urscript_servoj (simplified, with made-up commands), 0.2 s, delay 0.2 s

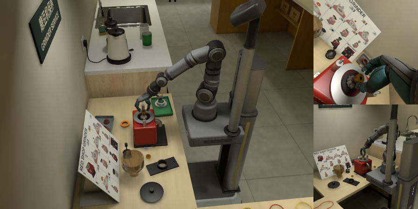R joints 27 -12 25 139 14 15 -9, 414 4 216, -1 1 -100, 100 -6 -1, 31, tips 12 17 105, 20 61 106, 5 61 105. Torso joints 508. Base. Camera 433 1270 1252, -6 -78 -62, -100 8 -1
servoj([0.4683, -0.2029, 0.4307, 2.4303, 0.2394, 0.2655, -0.1642])
rq_move(156)
set_thumb([0.012, 0.017, 0.105])
set_index([0.020, 0.061, 0.106])
set_middle([0.005, 0.061, 0.105])
set_torso([0.508])
set_base([0.000, 0.000, 0.0000])

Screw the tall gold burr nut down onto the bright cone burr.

servoj([0.1000, -0.0317, -0.1502, 2.2792, 0.8719, 0.6651, -1.5550])
rq_move(157)
set_base([0.000, 0.000, -0.0002])
